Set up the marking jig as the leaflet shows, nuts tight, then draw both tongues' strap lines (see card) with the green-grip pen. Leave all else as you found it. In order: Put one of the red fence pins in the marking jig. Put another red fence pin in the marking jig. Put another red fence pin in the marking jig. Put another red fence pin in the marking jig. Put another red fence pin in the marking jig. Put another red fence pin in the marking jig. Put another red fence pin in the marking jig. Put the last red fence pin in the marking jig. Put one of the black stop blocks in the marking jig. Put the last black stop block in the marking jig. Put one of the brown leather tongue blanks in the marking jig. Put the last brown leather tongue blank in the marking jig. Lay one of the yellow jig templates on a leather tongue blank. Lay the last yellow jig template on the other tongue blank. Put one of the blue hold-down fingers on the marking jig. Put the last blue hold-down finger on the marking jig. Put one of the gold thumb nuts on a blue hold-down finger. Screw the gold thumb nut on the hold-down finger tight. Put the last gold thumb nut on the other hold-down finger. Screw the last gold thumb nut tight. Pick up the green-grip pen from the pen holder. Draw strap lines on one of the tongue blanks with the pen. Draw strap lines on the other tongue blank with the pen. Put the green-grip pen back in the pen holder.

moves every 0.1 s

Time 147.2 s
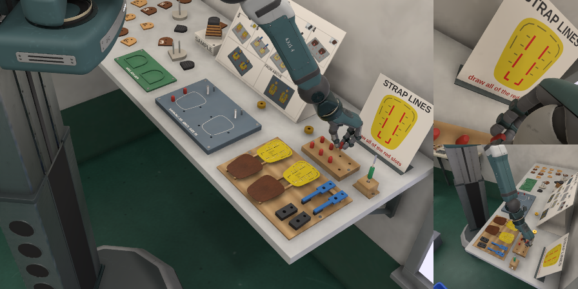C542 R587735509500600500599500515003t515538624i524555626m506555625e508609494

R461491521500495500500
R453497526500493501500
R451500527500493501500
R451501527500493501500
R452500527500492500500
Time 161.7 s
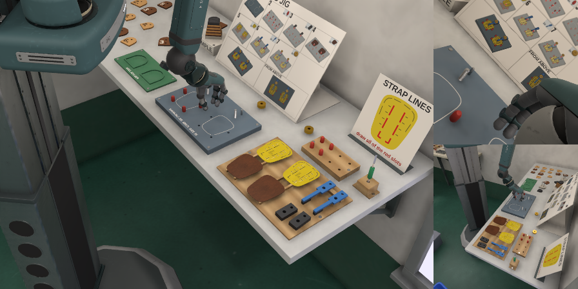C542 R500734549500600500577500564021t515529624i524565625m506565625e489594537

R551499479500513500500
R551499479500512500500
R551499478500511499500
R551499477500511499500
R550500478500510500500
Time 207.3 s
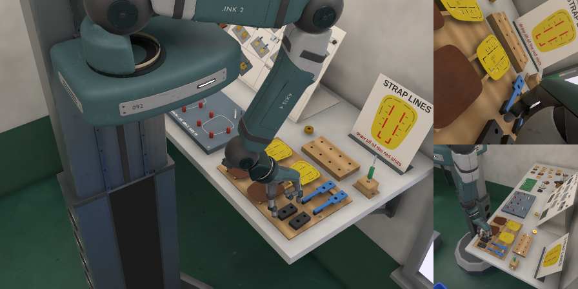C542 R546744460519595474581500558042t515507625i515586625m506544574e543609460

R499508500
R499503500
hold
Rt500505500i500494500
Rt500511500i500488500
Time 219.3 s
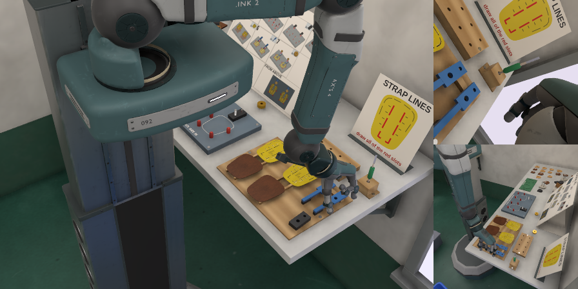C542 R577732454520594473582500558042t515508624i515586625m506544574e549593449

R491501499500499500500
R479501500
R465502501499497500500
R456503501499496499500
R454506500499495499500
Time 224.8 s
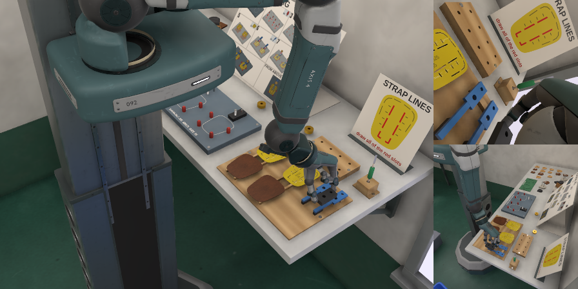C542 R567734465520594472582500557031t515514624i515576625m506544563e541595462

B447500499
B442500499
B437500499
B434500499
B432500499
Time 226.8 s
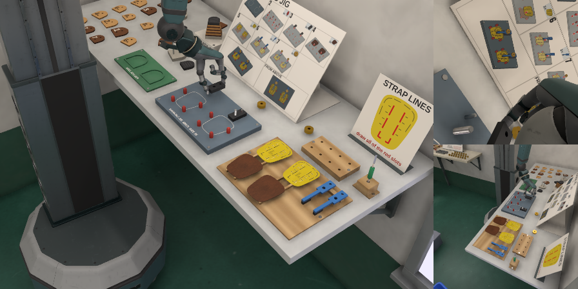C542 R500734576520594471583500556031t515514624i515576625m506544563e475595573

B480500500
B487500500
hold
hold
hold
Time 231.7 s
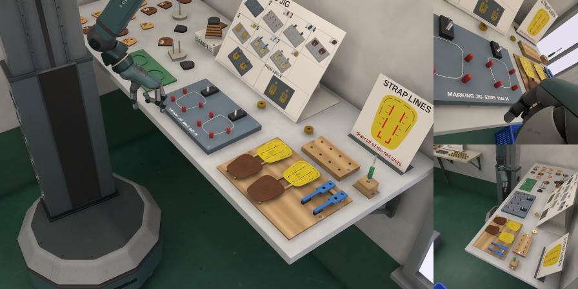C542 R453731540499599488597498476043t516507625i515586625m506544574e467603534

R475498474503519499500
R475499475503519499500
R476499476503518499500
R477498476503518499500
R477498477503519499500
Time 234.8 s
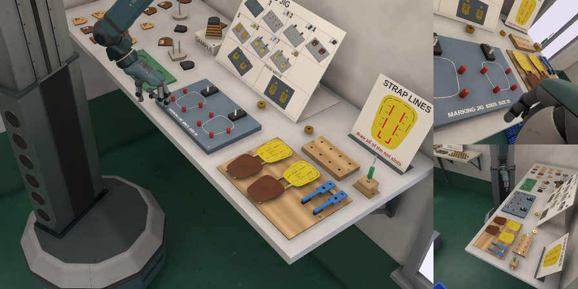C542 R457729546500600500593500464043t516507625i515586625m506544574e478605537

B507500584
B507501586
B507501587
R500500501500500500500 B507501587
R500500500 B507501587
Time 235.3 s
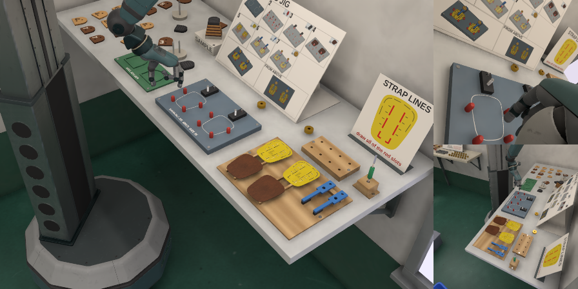C542 R465729569500600500600500494043t516507625i515586625m506544574e488605567

B507501587
B507501585
B506501583
B506501581
B506501578
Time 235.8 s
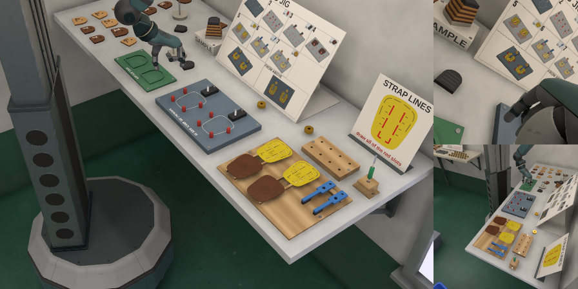C542 R465729595500600500596500529043t516507625i515586625m506544574e488604598

B506501575
B506501571
B506500568
B505500563
B504500559
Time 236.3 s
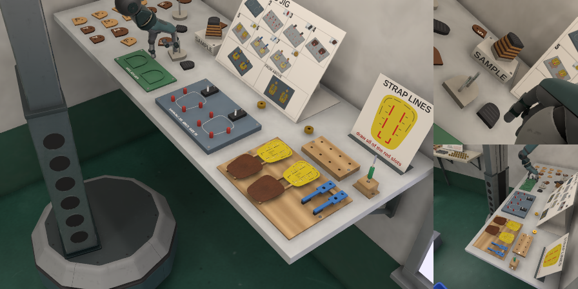C542 R459729614500600500585500552043t516507625i515586625m506544574e481604623

B504500553
B504500548
B503500542
B503500536
B502500530
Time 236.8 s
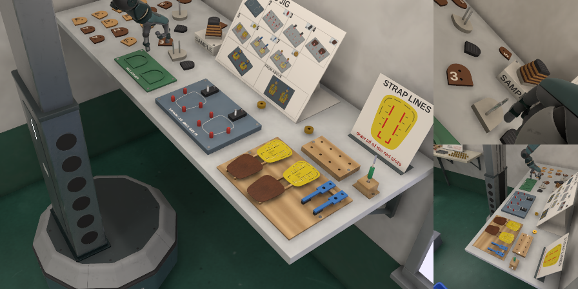C542 R453729626500600500575500566043t516507625i515586625m506544574e473605638

B502500524
B501500517
R501500499 B501500510
hold
hold
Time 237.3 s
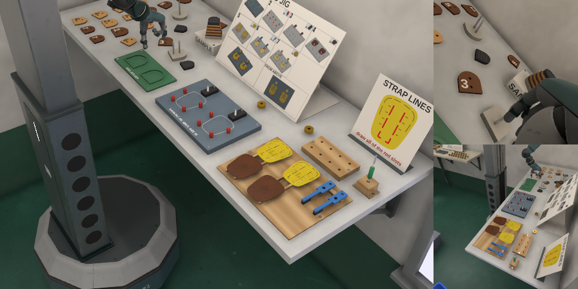C542 R451729629500600500571500570043t516507625i515586625m506544574e470605642

R501500499500501500500
R504500492500504500500
R508500483500509500500
R513500475501514500500
R516500470501517500500t499493500i500507500
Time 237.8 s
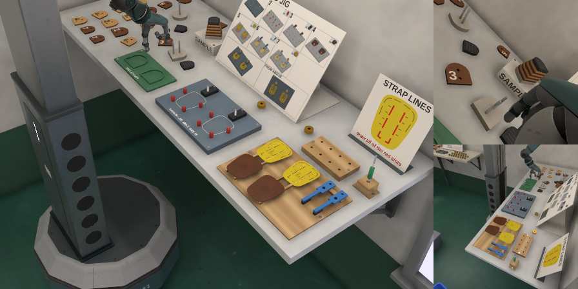C542 R454729623500600501579500561043t516507625i515586625m506544574e476606635

R516501468500518500500t499491500i500509500
R517500467500518500500t500492500
R517500467501519500500
R517500467501519500500
R517501467500519500500
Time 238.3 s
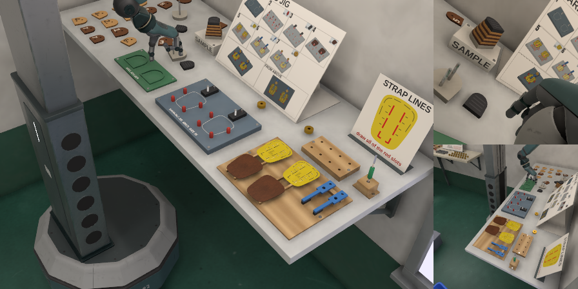C542 R462729608500600502594499534056t515498625i515595626m506544574e489608611

R517500466500518500500
R517500465501519500500
R518500464501519500500
R519500463501518500500
R519500461501518499500
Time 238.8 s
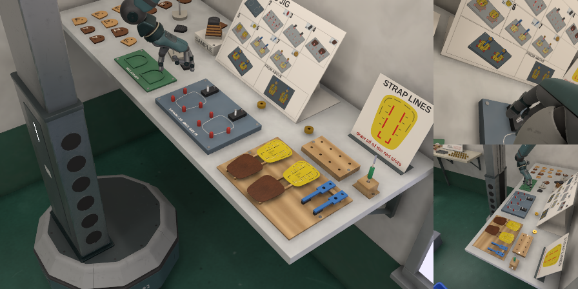C542 R472730588501600504600500497056t515498625i515595626m506544574e494605584

R520500459501518499500
R522500456501519499500
R523501453501518500500
R523500451501518500500
R524500450501517499500
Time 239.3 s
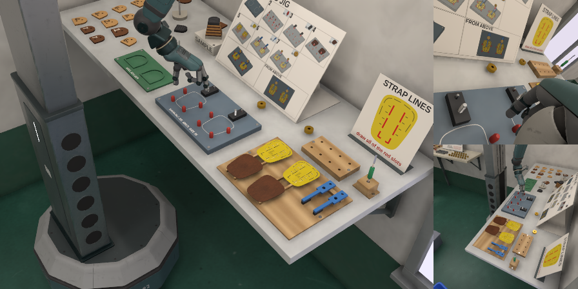C542 R484730565503600506593499463056t515498625i515595626m506544574e491598559

R524500450501516499500
R524500449501514499500
R524500449501513499500
R524500449501512499500
R524500449501511499500
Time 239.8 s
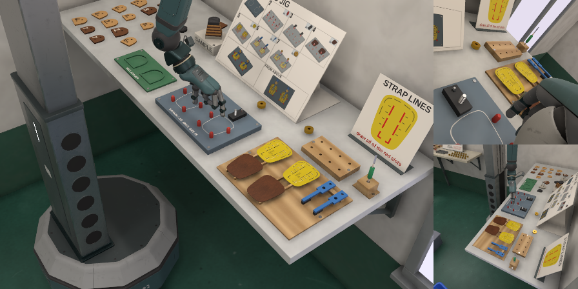C542 R498730539507599508580499440056t515498625i515595626m506544574e483592542

R524500450501510499500
R524499450501510498500
R524499450500509498500
R523500450500508499500
R523501451501508499500
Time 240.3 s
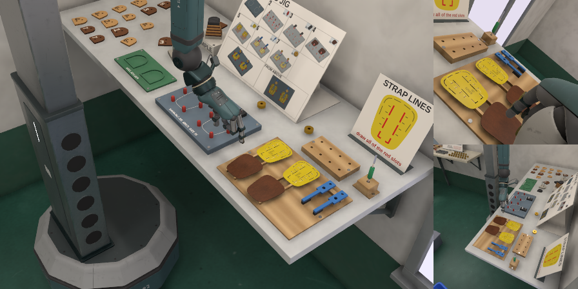C542 R512731513511599509569499427056t515498625i515595626m506544574e477591532

R522502454501507499500
R516511465500505499500
R509520478500503499500
R503523490
R501520497
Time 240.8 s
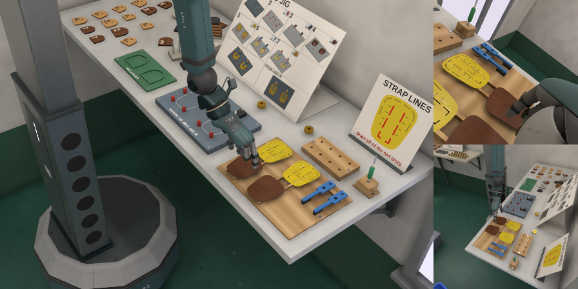C542 R520738498513599509562499422056t515498625i515595626m506544574e474601528

R499512500
hold
hold
hold
R500504500500500499500t500501500i501498500
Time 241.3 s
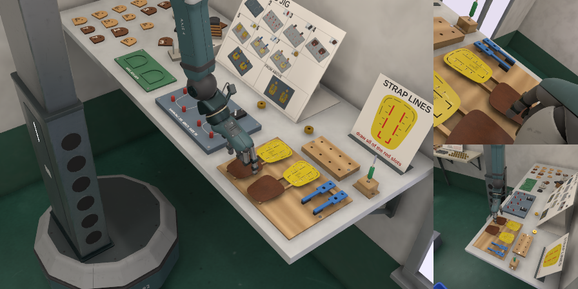C542 R520741498513599509563499422056t515498625i515595626m506544574e474605528

R499509500500501499500t500510501i501490501m500500498
R499511500t500502500i500498500m500500501
R499509500t500512501i500489501m500500498
R500508500t500499499i500503499m500500501
R500507500t500506500i500493500m500500499
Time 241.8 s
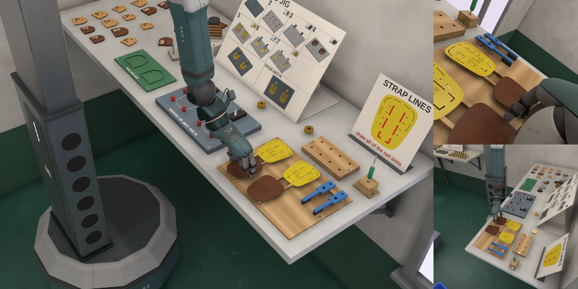C542 R519746498514599509562498421046t515505625i515588626m506544573e474610528

R500505500m500500497
Rt500508500i500490500
Ri500493500m500500497
Rt500506500i500496500m500500497
Rt500503500i501499500m500500497
Rt500502500m500500497
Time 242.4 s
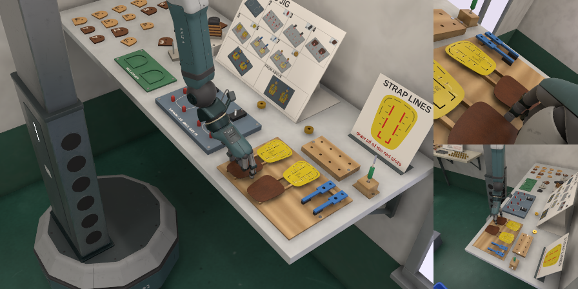C542 R520746497514599509562499421045t515505625i515586626m506544568e473611528

Rt500501500i500499500m500500499
Ri500499500m500500501
Rt500501500m500500502
Ri500499500m500500502
Rm500500502
Ri500499500
R499501500
R499500500m500500501
R499499500
R500495500
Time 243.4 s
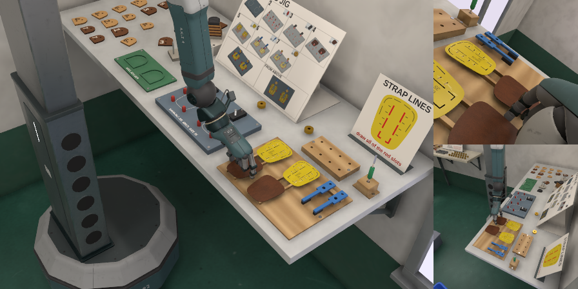C542 R519746497514599509562499421046t515505625i515587626m506544570e473610528

R500491500i500499500
R500489500
R500490501
R500493500
Rm500500501
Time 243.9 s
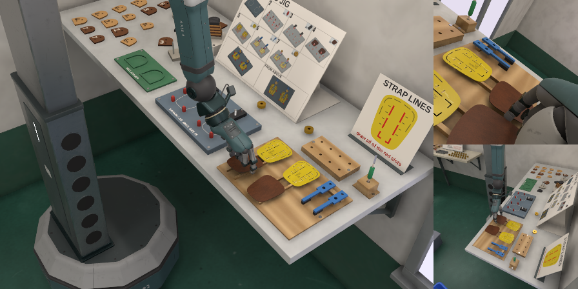C542 R519742497514599509562498421046t515505625i515587626m506544571e474606528

R500500500
hold
B501500501
B509500501
R500500500 B524500500
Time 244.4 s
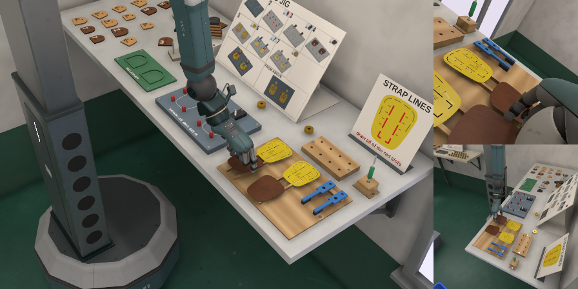C542 R520741498514599509562498422046t515505625i515587626m506544571e475606529

B540500500
B550500500
B552500500
B547500500
B537500500
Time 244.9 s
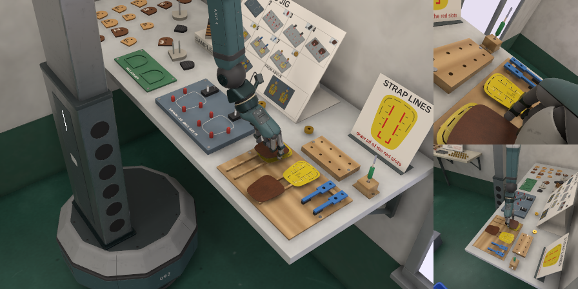C542 R539742511514599509562498422046t515505625i515587626m506544571e494606543

B522500500
hold
hold
hold
hold
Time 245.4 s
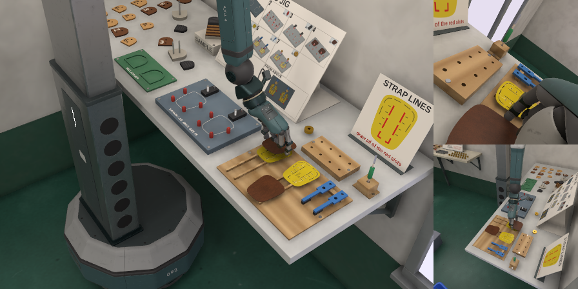C542 R544741515514599509562498421046t515505625i515587626m506544571e499606546

hold
hold
hold
R497492502
R493485507
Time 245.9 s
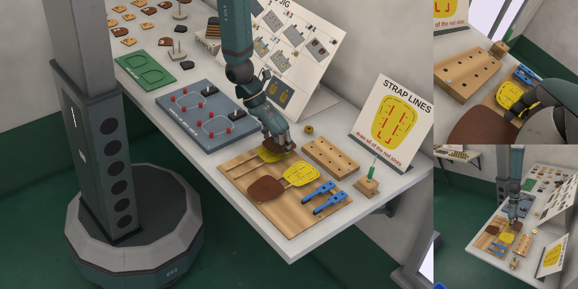C542 R544741516514599509562498421046t515505625i515587626m506544571e499604546

R482483516
R470487525500501500500
R462492531501501499500
R458497535
R456499537501501500500
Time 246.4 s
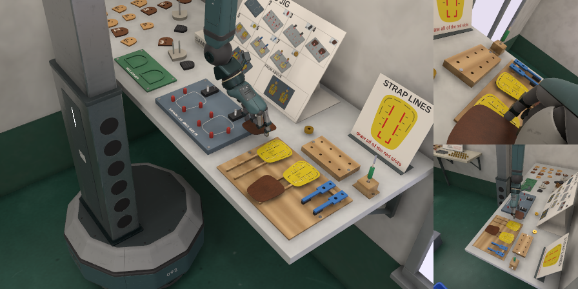C542 R528734529515599509561498421046t515505625i515587626m506544571e499596546

R456500538501501499500
R456500537501501499500
R456499537
R456499537501501500500
R455500538
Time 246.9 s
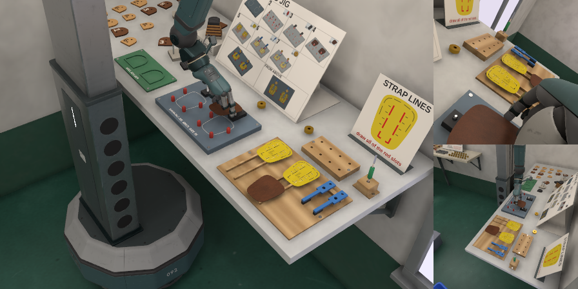C542 R505734548516598509559498420046t515505625i515587626m506544571e499600545

R455500538500501499500
R457500536500501499500
R462502532
R470504526
R479509518
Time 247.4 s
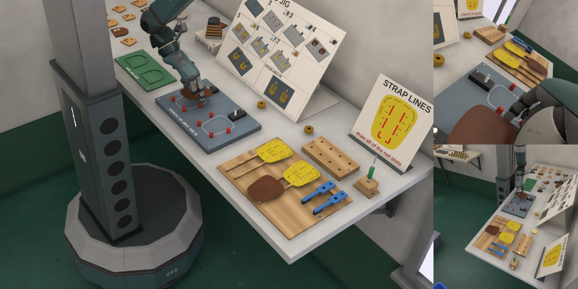C542 R484734566517598509558497419046t515505625i515587626m506544571e497614546

R488512511
R494509505
hold
hold
hold
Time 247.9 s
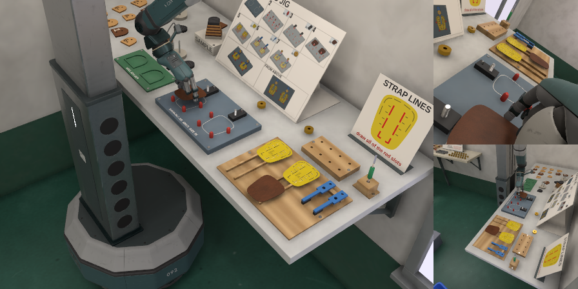C542 R480737568517598509558498419046t515505625i515587626m506544571e496620547

R501504499
R501509499
R500510499
R500508500
R501507500
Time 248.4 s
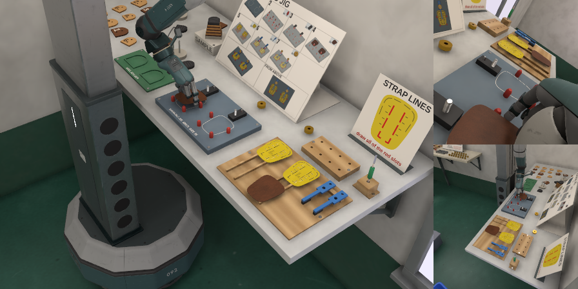C542 R481741568517598509558498419046t515505625i515587626m506544571e496623547

R501507501500500499500
R500505501
hold
hold
hold
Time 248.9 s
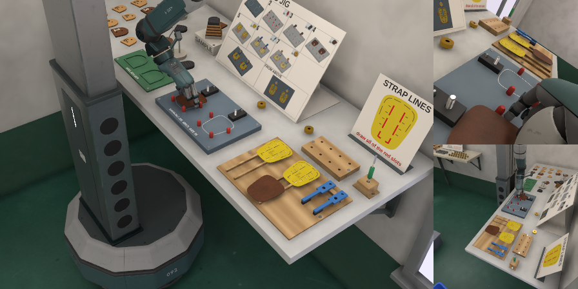C542 R481743568518598509558497419046t515505625i515587626m506544571e495625548

hold
Rt501500500i500499500
Rt500498500i500502500
Rt500496500i500504500
hold
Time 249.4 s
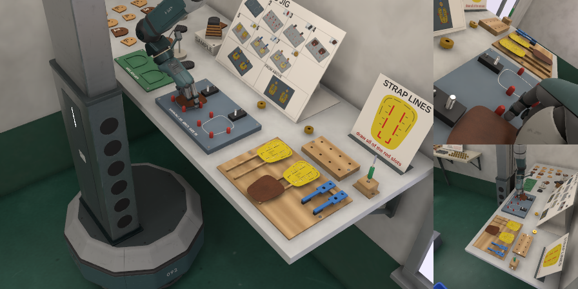C542 R481743568518598509558497419048t516503625i515589626m506544571e495625548

Rt500498500i500503500m500500501
R500495500m500500502
R500486500
R500479500i500501500m500500502
R500478500
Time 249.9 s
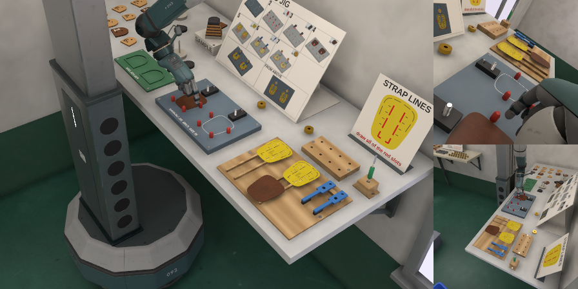C542 R481738568518598509558497419052t515501625i515592626m506544574e496621547

R500484500
R500493500
hold
hold
B496500500
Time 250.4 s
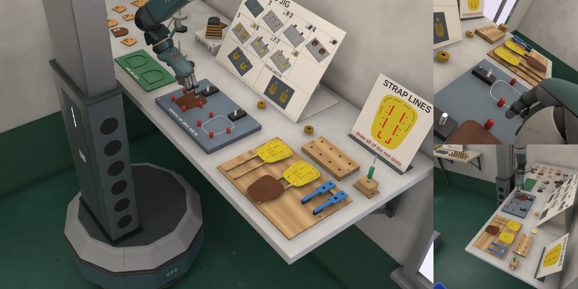C542 R481734568517598509558497419052t515501625i515593626m506544574e497617547

B484500500
B472500500
B467500500
B475500500
B489500500
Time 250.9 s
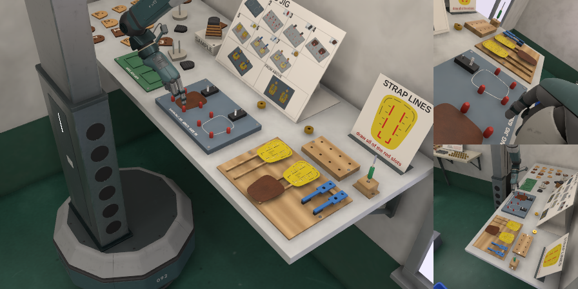C542 R470733561518598509558497419052t515501625i515593626m506544574e487617539

hold
hold
hold
hold
hold
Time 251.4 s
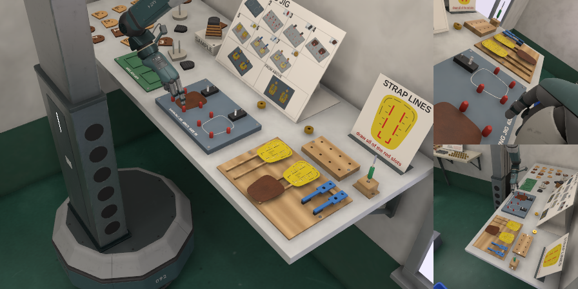C542 R471734561518598509558497419052t515501625i515593626m506544574e487617539

hold
R507500492500501500500
R513500481
R521500471499502501500
R527500463499502502500t500497500i500503500
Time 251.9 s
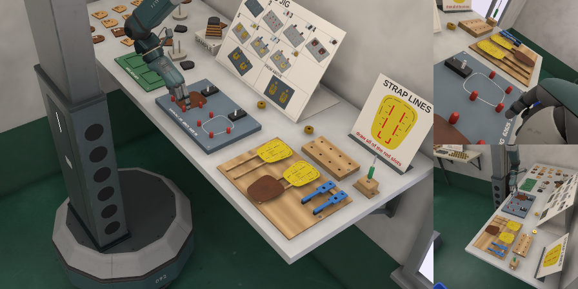C542 R476734554517598508557497418052t515501625i515593626m506544574e486612537

R530499459
R531499457499501502500
R531499456
R531499456499500502500
R532499456499499502500
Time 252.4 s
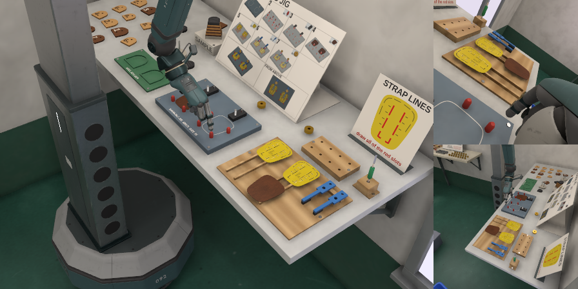C542 R491734534515599507555497417056t515498625i515596626m506544574e484598533

R532499456499499502500
R531499456498499502500
R531499456498499502500
R531499456499499502500
R531499456499499502500
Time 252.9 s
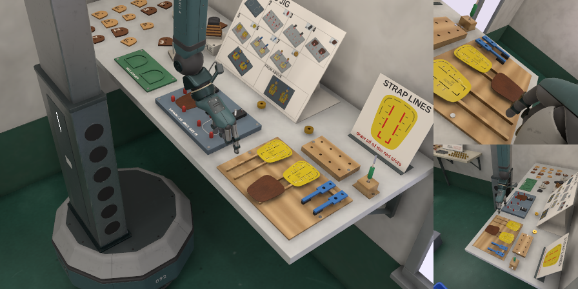C542 R510734508510599505557498418056t515498625i515596626m506544574e482594531

R531499456498498502500
R531499457498498502500
R532499457498498502500
R531500457498498502500
R526505463
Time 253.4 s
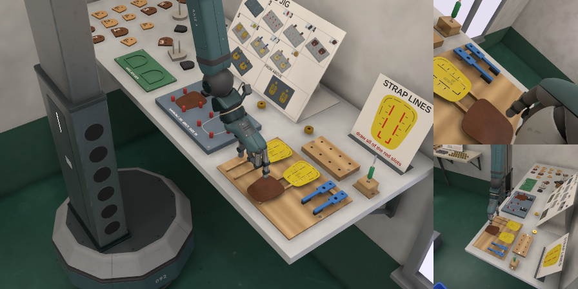C542 R527734485506600503561499420056t515498625i515596626m506544574e481601530

R519510472499499501500
R510515485
R503517495
R500512500
hold
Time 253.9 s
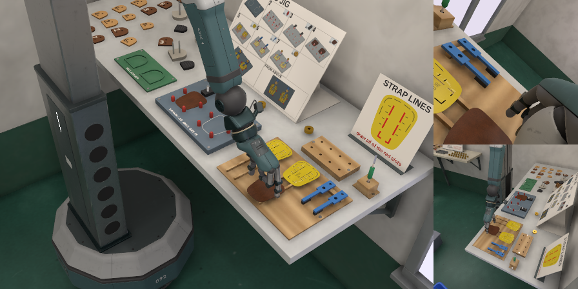C542 R533740477505600502561499421056t515498625i515596626m506544574e479613530

hold
hold
R499505500t500504500i500496500
R499509500
R499510501
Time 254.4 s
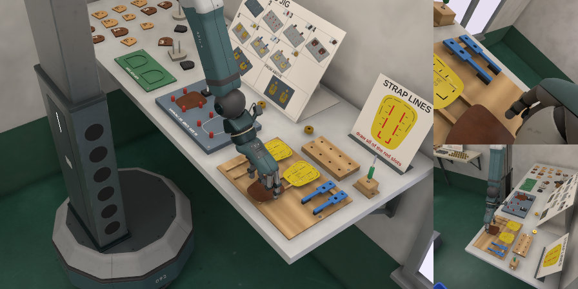C542 R532743477505600502561499421051t516502625i515592626m506544574e479615531

R500509501t500506500i500495500m500500499
R500509500t499500500i500501500m501500500
R500508500t500509500i501491500m500500499
Rt500498500i500502500m500500501
hold
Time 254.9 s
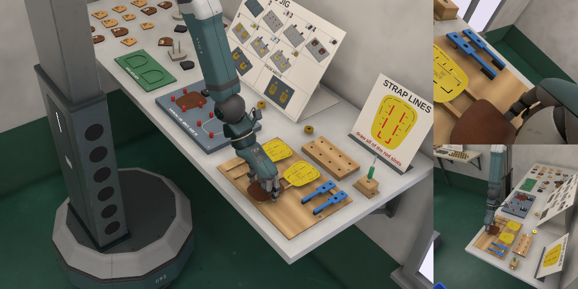C542 R532746477505600502561499421046t515505625i515589626m506544574e478620532

Rt500496500
hold
Rt500503500i500497500
Rt500503500
hold
Rt500503500i500497500
Rt500503500
Ri500497500
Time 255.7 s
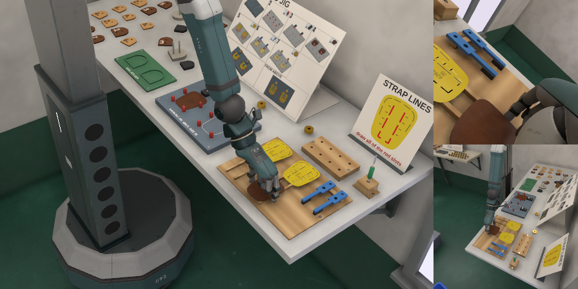C542 R532746477505600502561499421046t515505625i515588626m506544575e478620532

Rt500501500i500500499m500500499
Rm500500498
Rt500502500i500499500
Ri500498501m500500498
hold
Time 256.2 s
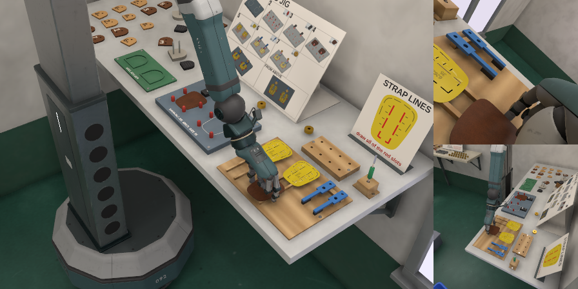C542 R532746477505600502561499421046t515505625i515588625m506544573e478620532

Ri500498500
hold
hold
hold
R500499500
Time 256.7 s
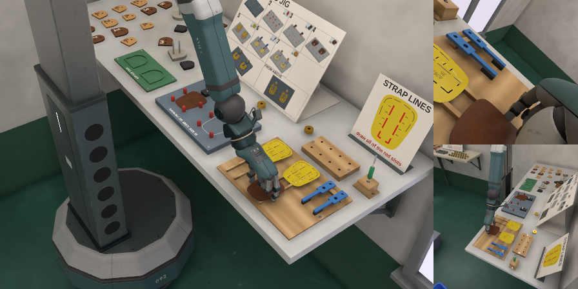C542 R532746477505600502561499421046t515505624i515587625m506544572e478620532

R500498500
R500495500
R500491500
R500489500
R500490500
